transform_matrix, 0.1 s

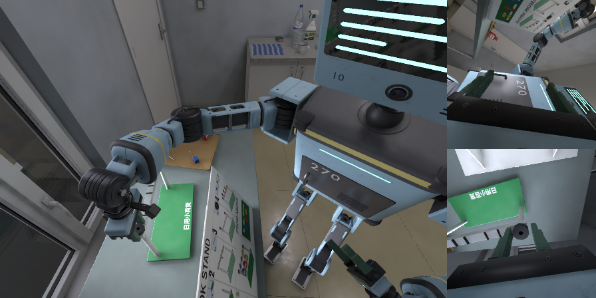R 609 -358 222, 0 -1 -100, 71 71 0, 39. L 234 85 135, -12 -95 28, 42 21 89, 110. Base. Camera 614 -8 773, -51 -49 -71, -67 74 -3
right matrix: -0.708 0.706 0.001 0.609 0.706 0.708 -0.007 -0.358 -0.006 -0.004 -1.000 0.222; gripper: 0.039
left matrix: 0.901 0.417 -0.123 0.234 -0.226 0.207 -0.952 0.085 -0.371 0.885 0.281 0.135; gripper: 0.110
base: 0.000 0.000 0.000

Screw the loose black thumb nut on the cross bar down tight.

right matrix: -0.702 0.713 0.001 0.609 0.713 0.702 -0.007 -0.358 -0.006 -0.004 -1.000 0.222; gripper: 0.000
